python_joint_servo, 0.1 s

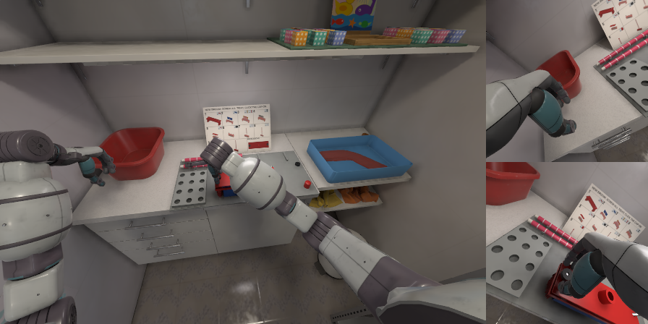R joints 45 15 -46 109 11 -98 49, 646 37 997, 0 0 -100, 100 -1 0, 41, tips 21 27 153, 30 89 154, 6 89 155. L joints 29 29 15 113 33 -102 -2, 616 459 1092, -1 0 -100, -100 1 1, 45, tips 21 -25 153, 30 -90 155, 6 -90 154. Torso joints 565. Base. Head -8 42. Camera 115 -11 1552, 74 -10 -67, -14 -99 0
right.servo_j([0.788, 0.266, -0.810, 1.903, 0.191, -1.716, 0.859])
right.gripper.move(0.041)
right.move_thumb(0.021, 0.027, 0.153)
right.move_index(0.030, 0.089, 0.154)
right.move_middle(0.006, 0.089, 0.155)
left.servo_j([0.502, 0.510, 0.265, 1.977, 0.568, -1.782, -0.027])
left.gripper.move(0.045)
left.move_thumb(0.021, -0.025, 0.153)
left.move_index(0.030, -0.090, 0.155)
left.move_middle(0.006, -0.090, 0.154)
torso.move(0.565)
base.move(0.000, 0.000, 0.000)
head.move(-0.138, 0.735)

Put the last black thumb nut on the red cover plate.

right.gripper.move(0.042)
right.move_middle(0.006, 0.090, 0.155)
left.gripper.move(0.044)
left.move_index(0.030, -0.089, 0.155)
left.move_middle(0.006, -0.091, 0.154)
